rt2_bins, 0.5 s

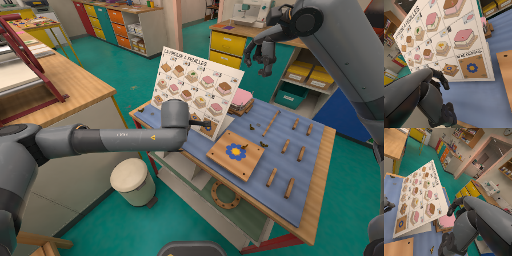R 561 -199 315, 0 1 -100, 98 17 1, 25, tips 17 18 107, 27 75 109, 6 44 75, -13 40 67. L 525 22 70, 0 -1 -100, -100 1 0, 18, tips 18 -23 108, 26 -70 109, 6 -44 75, -13 -40 67. Base. Head 0 47. Camera 130 -1 520, 68 -1 -73, -1 -100 0

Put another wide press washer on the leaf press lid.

0 128 128 128 128 128 128 189 128 128 128 128 128 128 128 128 128 128 128 128 171 206 115 128 128 128 208 128 128 128 128 128 128 128 128 128 128 128 128 128 128 128 128 128
